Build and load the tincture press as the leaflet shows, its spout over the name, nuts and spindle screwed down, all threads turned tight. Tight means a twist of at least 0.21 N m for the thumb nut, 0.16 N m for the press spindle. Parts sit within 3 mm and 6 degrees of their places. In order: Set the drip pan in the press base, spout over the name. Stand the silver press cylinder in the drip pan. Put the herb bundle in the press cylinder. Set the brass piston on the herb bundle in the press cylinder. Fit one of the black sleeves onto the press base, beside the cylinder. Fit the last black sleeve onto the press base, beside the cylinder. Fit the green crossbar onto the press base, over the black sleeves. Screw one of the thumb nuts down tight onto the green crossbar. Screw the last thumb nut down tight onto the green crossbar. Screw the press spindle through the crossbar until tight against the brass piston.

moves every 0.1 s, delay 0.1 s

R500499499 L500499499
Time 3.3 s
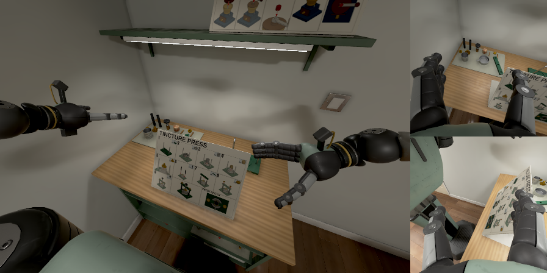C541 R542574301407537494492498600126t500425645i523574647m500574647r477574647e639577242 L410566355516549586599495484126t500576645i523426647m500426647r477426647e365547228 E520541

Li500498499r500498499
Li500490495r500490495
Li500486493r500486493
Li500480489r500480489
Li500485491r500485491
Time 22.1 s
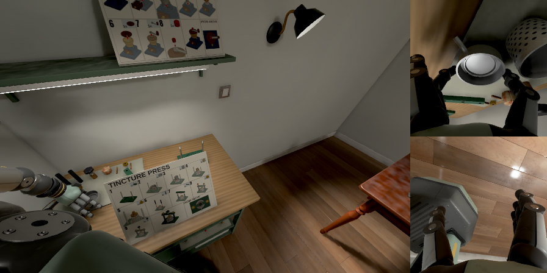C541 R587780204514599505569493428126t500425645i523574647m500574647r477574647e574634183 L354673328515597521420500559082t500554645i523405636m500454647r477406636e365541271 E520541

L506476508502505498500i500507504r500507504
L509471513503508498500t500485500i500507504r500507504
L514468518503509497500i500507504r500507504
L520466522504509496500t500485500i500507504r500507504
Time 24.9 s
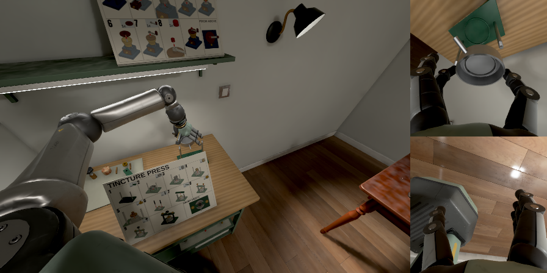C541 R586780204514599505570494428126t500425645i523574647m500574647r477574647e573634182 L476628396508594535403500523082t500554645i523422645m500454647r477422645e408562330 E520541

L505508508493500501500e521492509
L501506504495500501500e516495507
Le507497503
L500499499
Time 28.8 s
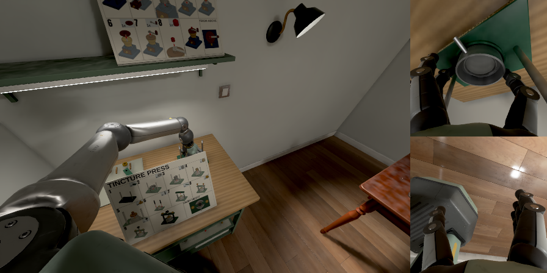C541 R586779204514599505569494428126t500425645i523574647m500574647r477574647e574634182 L479671400506597525403500525082t500554645i523422645m500454647r477422645e425574334 E520541

hold
Lt500488500i500501500m500517499
L500499499t500496500i500501500m500506500
Lt500501500i500499500m500499500
Li500499500
Lt500501500
Lt500501500m500499500
L500497499t500503501m500497500
L499495499t500508501i500492496m500493500r500492496
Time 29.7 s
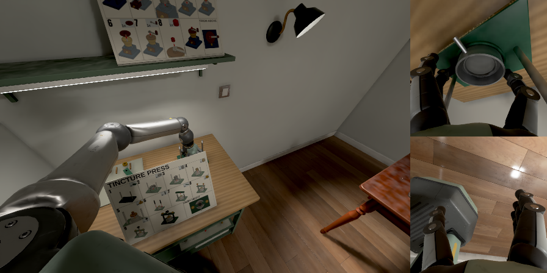C541 R586779204514599505569494428126t500425645i523574647m500574647r477574647e574634182 L480671399506597525403500525086t500556645i523421645m500451646r477422645e425574334 E520541

L499490499t500508500i500486492m500491500r500486492
L500486499i500486492m500492500r500486492
L500480500i500487491r500488492
L500475499t500501500i500489492m500498500r500491493
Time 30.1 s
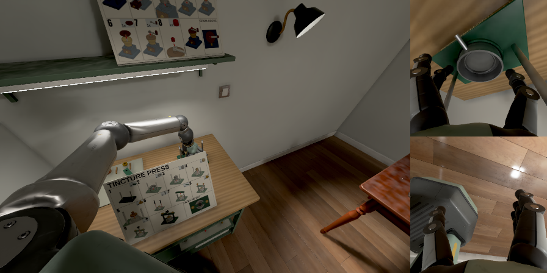C541 R586779204514599505569494428126t500425645i523574647m500574647r477574647e574634182 L479669399506597525403500525101t500563645i523412640m500444647r477412640e424572334 E520541

L500472499t500499500i500492493r500492493
L500471499t500498500i500495496r500493494
L500470499t500497500r500493494
L499470499t500497500r500496496
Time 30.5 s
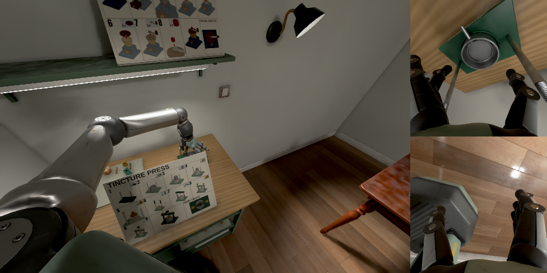C541 R586779204514599505569494428126t500425645i523574647m500574647r477574647e574634182 L480658400506597525403500525105t500564645i523400631m500441647r477403634e422567335 E520541

L496473497500501500500
L491476495500504500500
L482482492499508500500
L473488489499512501500
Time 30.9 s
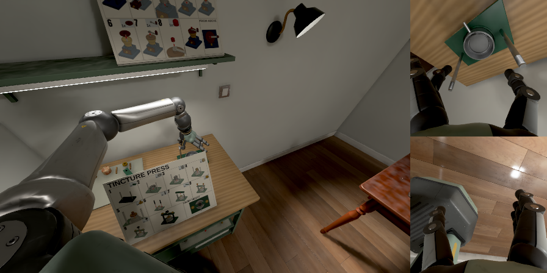C541 R586780204514599505569494428126t500425645i523574647m500574647r477574647e573634182 L477645399507597525404500528102t500561645i523398629m500441647r477398629e418562334 E520541

L463495485499516501500
L456501482498520501500
L449506479498523501500
L445509477498524501500
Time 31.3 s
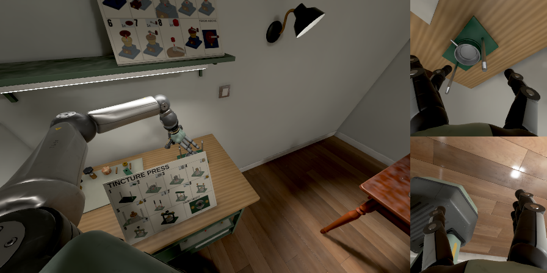C541 R586779204514599505569494428126t500425645i523574647m500574647r477574647e574634182 L463642393511597521413499550102t500561645i523398630m500441647r477398629e403560327 E520541

L444509476498524501500
L445509476498524503500
L446509476497523504500
L447509476496521506500
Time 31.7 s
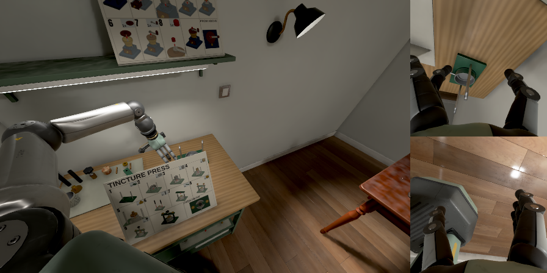C541 R586779204514599505569494428126t500425645i523574647m500574647r477574647e574634182 L438647382515598513437500578102t500561645i523398630m500441647r477398629e387560314 E520541

L447509475496519508500e485494484
L447509474496518510500
L447509474496517511500
L447509473496515512500
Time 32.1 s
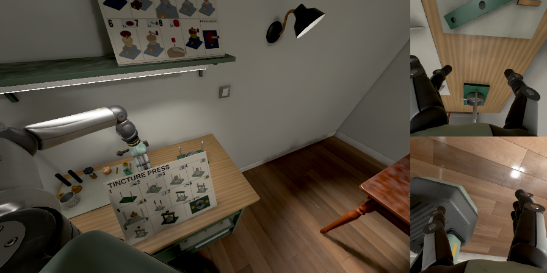C541 R586780204514599505569493428126t500425645i523574647m500574647r477574647e574634182 L415651371507600503463500593102t500561645i523398630m500441647r477398629e380558306 E520541

L448508472497512511500
L448506471498509510500
L449504471499505509500
L448503470499502508500
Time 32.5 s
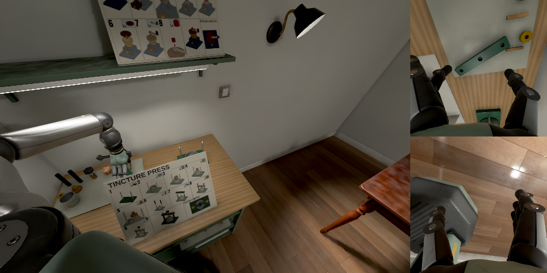C541 R586780204514599505569493428126t500425645i523574647m500574647r477574647e574634182 L394655360493600499480500598102t500561645i523398630m500441647r477398629e374558297 E520541

L448501469499499506500
L448500469499497504500
L448499469499496504500
L449499469500496504500
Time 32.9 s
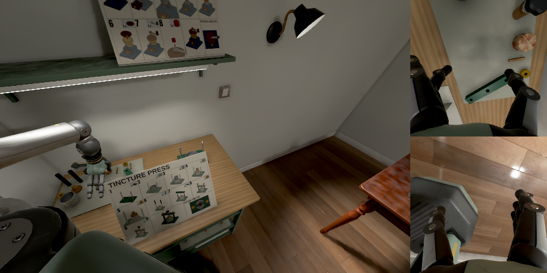C541 R586780204514599505569494428126t500425645i523574647m500574647r477574647e574634182 L371657347483598497482500598102t500561645i523398630m500441647r477398629e367556284 E520541

L452499471500496504500e491497473
L457499474499496503500e493499478
L464499478499497503500e495499485
L473499483500498503500
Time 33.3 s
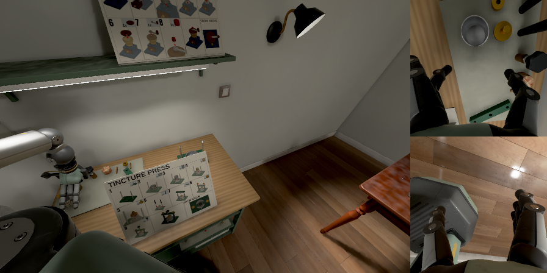C541 R587779204514599505570494428126t500425645i523574647m500574647r477574647e574634182 L346656333478597494476500597102t500561645i523398630m500441647r477398629e364553273 E520541

L482499489500498502500
L490499493
L496499497
hold
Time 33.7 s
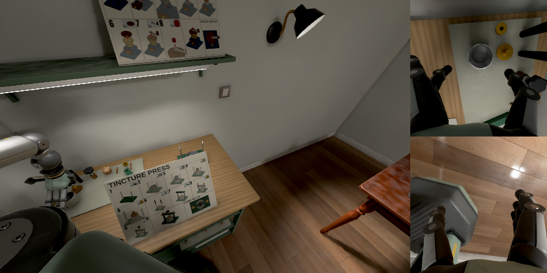C541 R587780204514599505569494428126t500425645i523574647m500574647r477574647e574634183 L337657328475597493473500596102t500561645i523398630m500441647r477398629e363553269 E520541

hold
hold
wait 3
L502499500
hold
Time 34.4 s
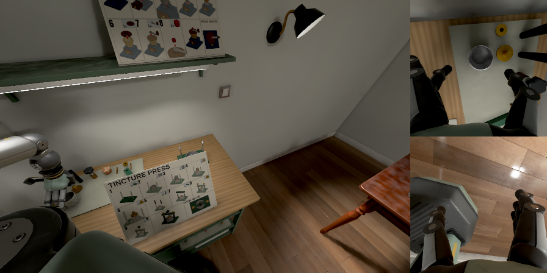C541 R587780204514599505569494428126t500425645i523574647m500574647r477574647e574634183 L337657328475597493473500596102t500561645i523398630m500441647r477398629e363553269 E520541

hold
hold
L498501499t500498500m500503500
L496504499t500494500m500507500
L493510499t500491500m500510500
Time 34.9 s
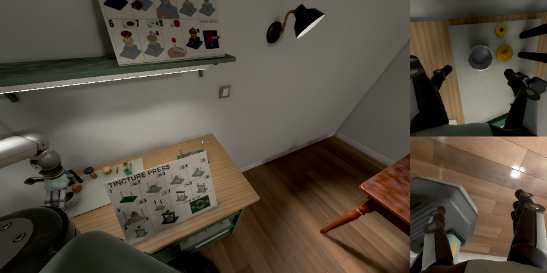C541 R587780204514599505569494428126t500425645i523574647m500574647r477574647e574634183 L336657328475597493473500596099t500560645i523398630m500442647r477398629e363553269 E520541

L490515499t500490500m500511500
L491517498t500492500m500505500
L494517499t500494500m500505500
L496513499t500494500m500505500
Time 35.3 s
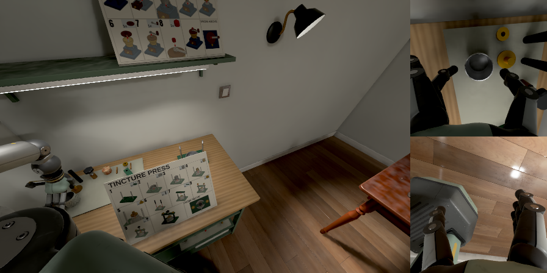C541 R587780204514599505569494428126t500425645i523574647m500574647r477574647e574634183 L333665327475597493473500596080t500550645i523398630m500452647r477398629e364554272 E520541

L498508499t500503500
L500503499t500498500i500502501m500512499r500503503
Lt500501500i500500499m500501500r500499500
Lt500496499i500499499
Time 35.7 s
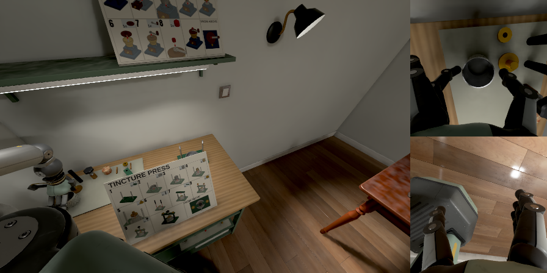C541 R587780204514599505569494428126t500425645i523574647m500574647r477574647e574634183 L332668327475597493473500596070t500549645i523399631m500461646r477398630e365555274 E520541

Lr500499499
Lt500499500m500503500
L501500499t500497500m500505500
Lt500495500m500505500
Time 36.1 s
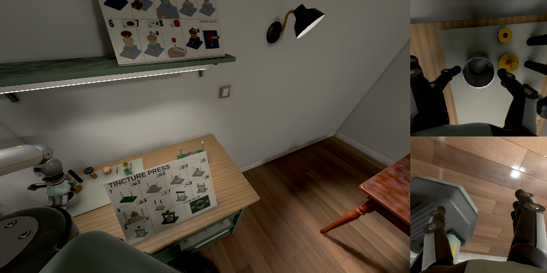C541 R587780204514599505569494428126t500425645i523574647m500574647r477574647e574634183 L332668327475597493473500596069t500546645i523397629m500460647r477399631e365555274 E520541

L501500499m500505500
Lt500495500m500505500
Lt500495500m500505500
Lt500495500m500505500
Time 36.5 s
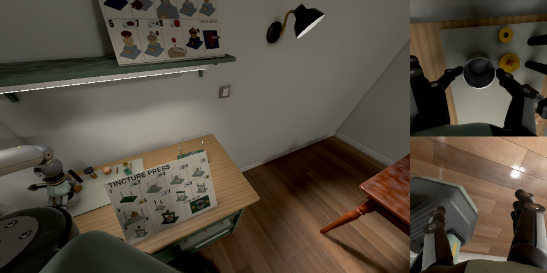C541 R587780204514599505569494428126t500425645i523574647m500574647r477574647e574634183 L332668327475597493473500596058t500541645i523397629m500465647r477399631e365555275 E520541

Lt500495500m500505500
Lt500498500m500503500
Lt500493499i500503503m500511498r500500499
Lt500488498i500506505m500518495r500503503
L500497499t500486498i500506505m500520495r500506505
L501494499t500485497i500506505m500521494r500506505
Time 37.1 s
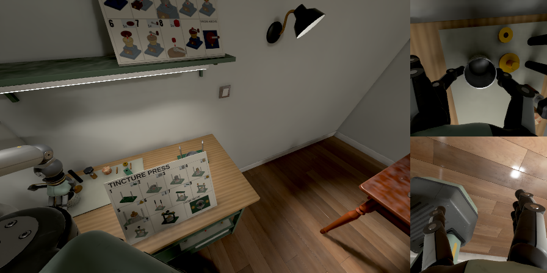C541 R587780204514599505569494428126t500425645i523574647m500574647r477574647e574634183 L332668327475597493473500596052t500538645i523400631m500468647r477402633e365555275 E520541

L503490501500501500500i500506505r500506505
L506488503500502500500i500506505r500505504
L513486508500503500500i500506504r500504503
L520485513500505501500
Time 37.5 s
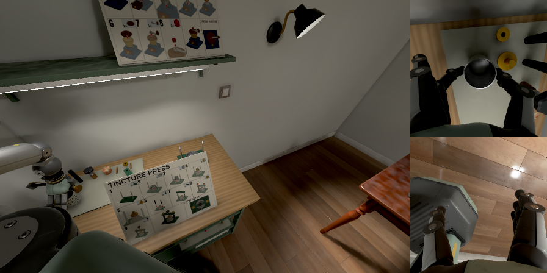C541 R587780204514599505569494428126t500425645i523574647m500574647r477574647e574634183 L332666327475597493474500597051t500538645i523406636m500468646r477408638e364554273 E520541

L528486520500508501500t500486498i500503502
L534488525500509500500i500504502
L541490531500511500500
L545492534500512501500
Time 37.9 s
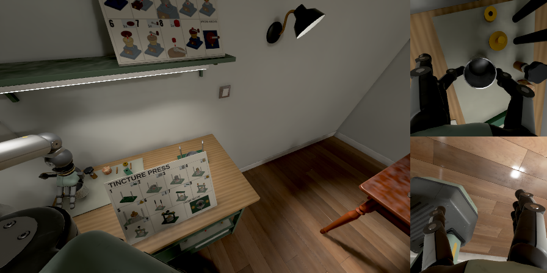C541 R587780204514599505569494428126t500425645i523574647m500574647r477574647e574634183 L344660336474597496485500599051t500538645i523412641m500469646r477411640e365554276 E520541

L548493535500513501500i500504502
L548493535500514500500i500505502
L548492535500514500500
L548491532500513501500i500504502
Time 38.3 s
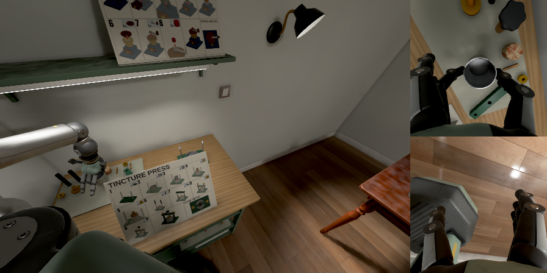C541 R587780204514599505569493428126t500425645i523574647m500574647r477574647e574634182 L364657352473596501505500600051t500538645i523417643m500469646r477411640e369556287 E520541

L549488529500514501500
L548485525500514502500e516500527
Re500500500 L549481521501515503500e516496525
L550477518502516503500
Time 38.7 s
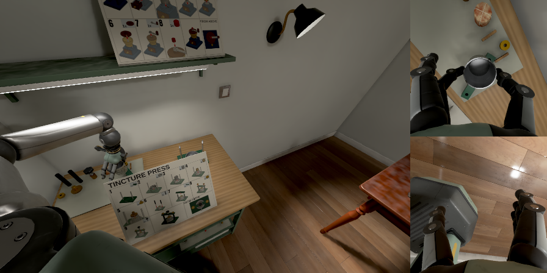C541 R587780204514599505569493428126t500425645i523574647m500574647r477574647e574634183 L382653365473596506523500597051t500538645i523421645m500469646r477411640e376558300 E520541

L547475513502515503500e515493521
Re500500500 L545474509502515504500e517483521
L546473508502515504500e520474521
L549470509503516504500e523471522
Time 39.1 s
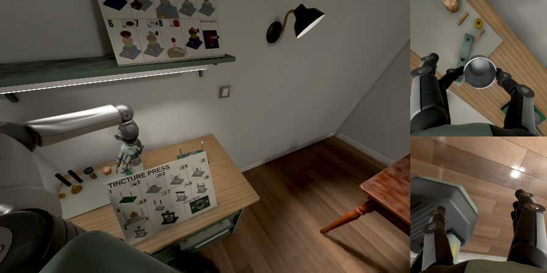C541 R586780204514599505569493428126t500425645i523574647m500574647r477574647e574634182 L405643373470594516548500588051t500538645i523421645m500469646r477411640e382554309 E520541

L550469509503516504500e526473522
L552469509503517504500e529471521
L552472509502515503500e533468520
L552475511502511501500e539465519
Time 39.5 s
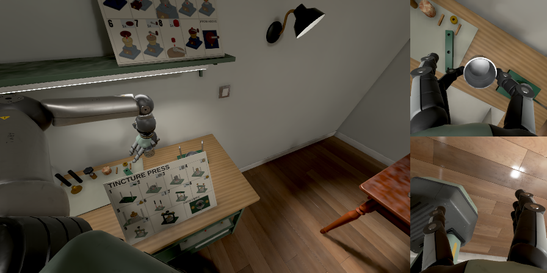C541 R586780204514599505569493428126t500425645i523574647m500574647r477574647e574634182 L427630378470591528568500573051t500538645i523421645m500469646r477411640e393541319 E520541

L551482513500506499500e544472520
L552488515498501498500e549481521
L551496516496495496500e553487520
R500500500 L550503518495490495500e556496519
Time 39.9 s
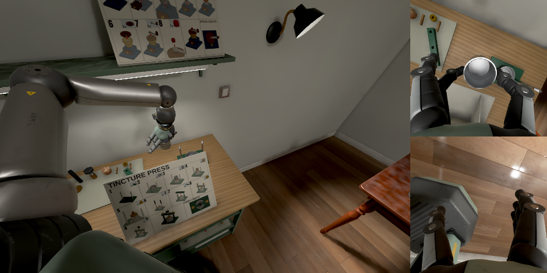C541 R586780204514599505569494428126t500425645i523574647m500574647r477574647e574634182 L449622385472591531575500566051t500538645i523421645m500469646r477411640e412529328 E520541

L544510517495488494500e550507517
L537517513495487494500
L528523510496489494500
L518527507498493496500
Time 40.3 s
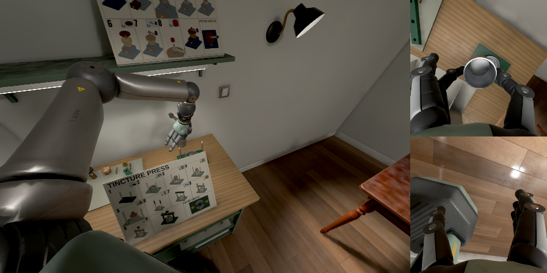C541 R586780204514599505569494428126t500425645i523574647m500574647r477574647e573634182 L466625392475595520565501576051t500538645i523421645m500469646r477411640e434531336 E520541

L509530504499496498500
L504533501
L501533499500500499500
L499531499
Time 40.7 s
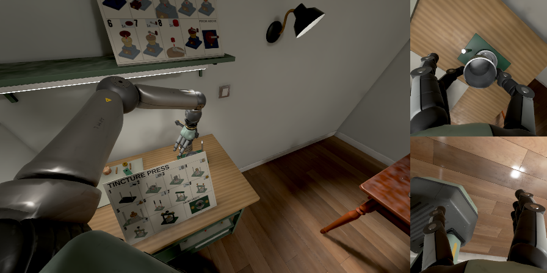C541 R586780204514599505569494428126t500425645i523574647m500574647r477574647e573634182 L474641395478596514557501582051t500538645i523421645m500469646r477411640e442540339 E520541

L499526499
L499520499
L500513499
L499507499
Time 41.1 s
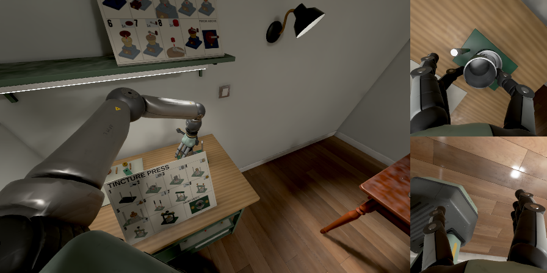C541 R586780204514599505569494428126t500425645i523574647m500574647r477574647e573634182 L474653395479597514557501582051t500538645i523421645m500469646r477411640e443548340 E520541

L499503499
L500500499
hold
hold
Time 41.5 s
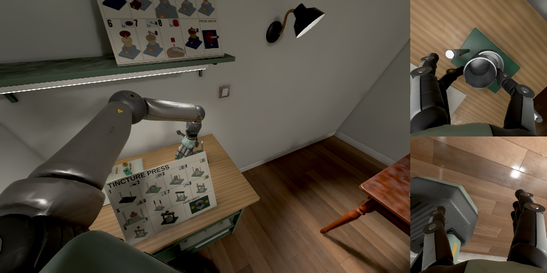C541 R586780204514599505569494428126t500425645i523574647m500574647r477574647e573634182 L474655395478597514557500582051t500538645i523421645m500469646r477411640e444549340 E520541

hold
hold
L499498498
L498498498
hold
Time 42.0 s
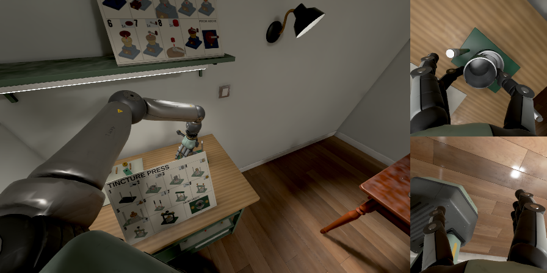C541 R586780204514599505569494428126t500425645i523574647m500574647r477574647e573634182 L474655395479597514557500582051t500538645i523421645m500469646r477411640e443549340 E520541

hold
L502500501
L505501503
L508503506501500500500
